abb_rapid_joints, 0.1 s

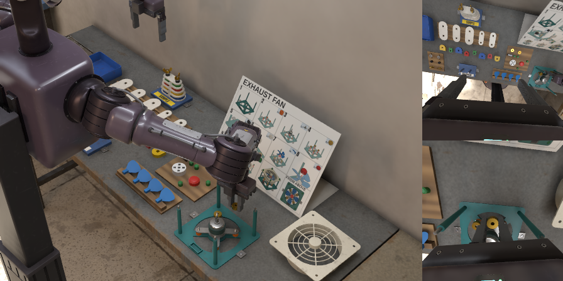R joints 61 63 -93 94 -61 -15 -68, 414 -337 79, 0 0 -100, 10 -100 0, 22. L joints 136 20 -124 91 -75 42 153, 510 114 467, 0 0 -100, 0 -100 0, 110. Torso joints 924. Base. Camera -576 -1173 1452, 55 52 -65, 68 -73 -1
T_ROB_R: MoveAbsJ [60.7,63.2,-92.8,94.2,-61.3,-14.8,-68.1], vmax, fine, tool0;
T_ROB_R: g_MoveTo 22.2;
T_ROB_L: MoveAbsJ [135.9,19.9,-123.6,90.6,-75.0,42.1,153.5], vmax, fine, tool0;
T_ROB_L: g_MoveTo 110.0;
Set_torso [924.3];
Set_base [0.0,0.0,0.0];

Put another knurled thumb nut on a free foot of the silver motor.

T_ROB_R: MoveAbsJ [57.2,69.7,-92.6,97.6,-57.5,-14.9,-63.4], vmax, fine, tool0;
T_ROB_R: g_MoveTo 10.2;
T_ROB_L: MoveAbsJ [135.8,19.8,-123.7,90.4,-75.0,42.1,153.3], vmax, fine, tool0;
Set_base [-0.1,-0.1,0.0];
